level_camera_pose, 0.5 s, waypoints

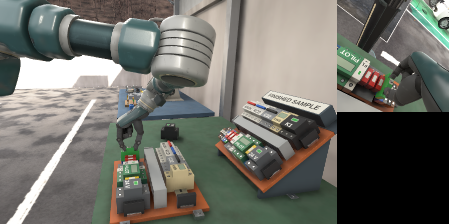R -126 289 620, -1 100 -1, -98 -1 -21, 10, tips 15 29 124, 15 62 125, 7 45 63, -10 42 56, -22 42 51. Base. Camera 390, 0 27 96, 100 0 0
R468572405499600499402499479010t500500500i500500500m500500500r500500500l500500500 B500500500

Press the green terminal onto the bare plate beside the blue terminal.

R468575405499600499402499479000t502517495i503485495
